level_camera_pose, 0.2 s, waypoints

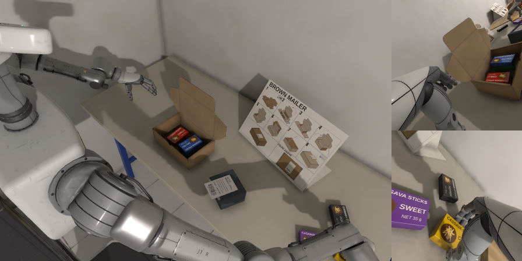R 529 1015 329, 11 99 -9, 64 0 77, 55, tips 13 14 134, 25 85 135, 7 85 135, -11 86 131. L -272 867 1034, 26 97 3, -96 26 -13, 104, tips 9 10 133, 25 -112 135, 6 -113 136, -12 -113 132. Base. Camera 1890, -1 73 68, 100 1 0
R632754332511599491564500577055t500500500i500500500m500500500r500500500 L432717509526597503404526487104t500500500i500500500m500500500r500500500 B500500500

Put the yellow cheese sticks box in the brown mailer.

R632752332511599491564500577038t501521498i499489498m500494499r500498500 Lt500499500i500500501
